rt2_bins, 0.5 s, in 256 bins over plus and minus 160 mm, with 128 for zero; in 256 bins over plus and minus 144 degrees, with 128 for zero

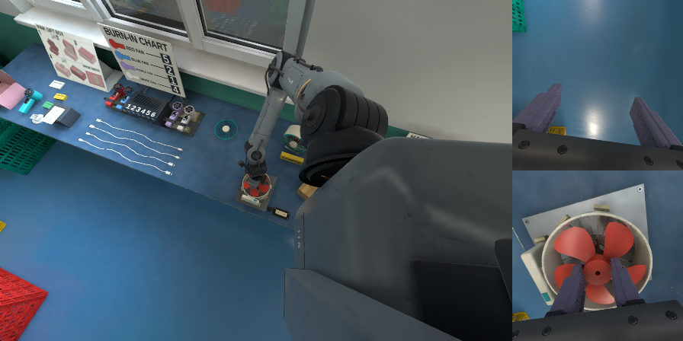R 183 -348 90, 0 0 -100, -35 -94 0, 36. L 327 359 198, 13 -2 -99, -44 -90 -4, 94. Base. Head -86 69. Camera 164 -56 1015, 3 -36 -93, -100 -7 0

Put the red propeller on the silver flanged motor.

0 128 128 118 128 128 128 255 128 128 128 128 128 128 0 128 128 128 128 128
